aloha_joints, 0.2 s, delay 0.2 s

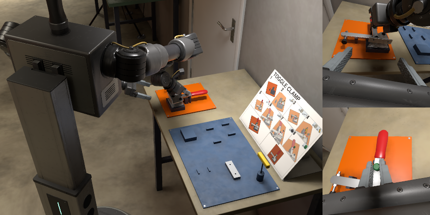R joints 77 16 -125 88 -71 -57 27, 594 -272 938, 63 -40 -66, -54 -84 0, 15. L joints 29 16 -67 93 -13 -22 -144, 489 -107 965, 43 -81 -40, -88 -47 0, 105. Torso joints 912. Camera -900 -823 2086, 71 33 -62, 41 -91 -2
[0.511, 0.282, -1.167, 1.630, -0.224, -0.376, -2.513, 0.95, 1.346, 0.278, -2.183, 1.542, -1.247, -0.997, 0.480, 0.14, 0.912]

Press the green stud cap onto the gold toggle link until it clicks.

[0.516, 0.277, -1.166, 1.617, -0.229, -0.370, -2.509, 0.95, 1.324, 0.272, -2.203, 1.498, -1.169, -0.997, 0.420, 0.06, 0.911]
